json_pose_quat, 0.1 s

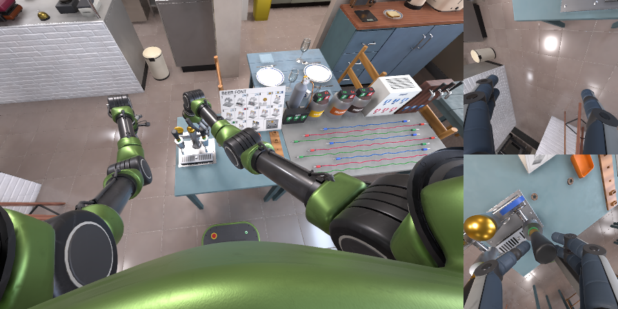R 647 103 1043, -12 -25 -96, -44 -85 28, 34, tips 0 -26 145, 12 25 147, -12 25 147. L 688 443 1044, 45 16 -88, -89 4 -45, 126, tips 0 75 145, 12 -74 147, -12 -74 147. Base. Head -6 63. Camera 99 -4 1816, 45 -5 -89, -10 -99 0
{"right": {"position": [0.647, 0.103, 1.043], "rotation": [0.137, 0.962, -0.234, -0.030], "gripper": 0.034, "thumb": [0.000, -0.026, 0.145], "index": [0.012, 0.025, 0.147], "middle": [-0.012, 0.025, 0.147]}, "left": {"position": [0.688, 0.443, 1.044], "rotation": [0.223, -0.685, 0.685, -0.104], "gripper": 0.126, "thumb": [0.000, 0.075, 0.145], "index": [0.012, -0.074, 0.147], "middle": [-0.012, -0.074, 0.147]}, "base": [0.000, 0.000, 0.000], "head": [-0.101, 1.100]}

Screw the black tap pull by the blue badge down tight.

{"right": {"position": [0.645, 0.103, 1.043], "rotation": [0.140, 0.988, 0.067, 0.012], "gripper": 0.038, "thumb": [0.000, -0.028, 0.145], "index": [0.012, 0.027, 0.147], "middle": [-0.012, 0.027, 0.147]}, "head": [-0.104, 1.100]}
